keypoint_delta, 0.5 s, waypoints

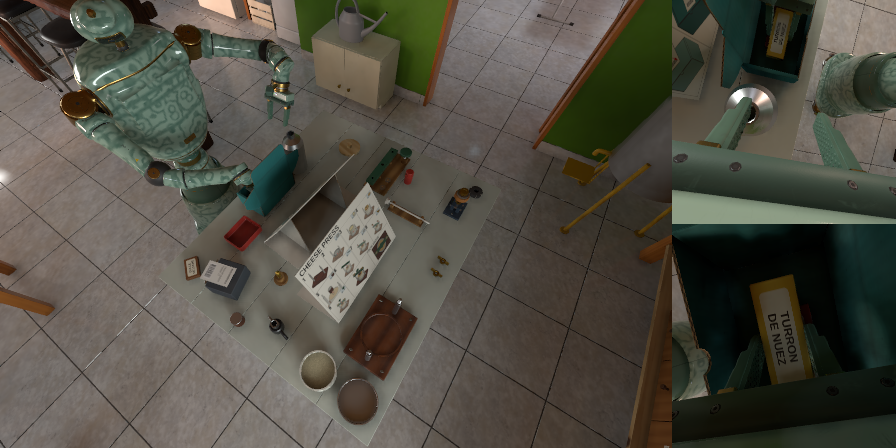R -353 1111 829, 22 91 35, 82 1 -57, 44. L -272 882 1000, -23 91 -34, -83 0 55, 69. Base. Camera 1156, -3 87 50, 100 4 0

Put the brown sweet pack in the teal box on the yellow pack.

R499507500489499508512499492 L502499500501499501501499501
